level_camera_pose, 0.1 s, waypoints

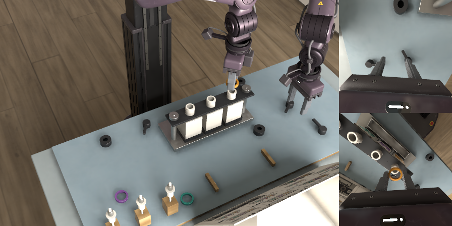R 176 900 931, 0 100 0, 31 0 95, 35. L 386 1008 938, -1 100 0, -45 0 89, 52. Base. Camera 1933, 0 74 67, 100 1 0
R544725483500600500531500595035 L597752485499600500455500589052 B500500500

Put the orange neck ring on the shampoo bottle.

R545727483500600500531500595024 L597752485500600500456500590052
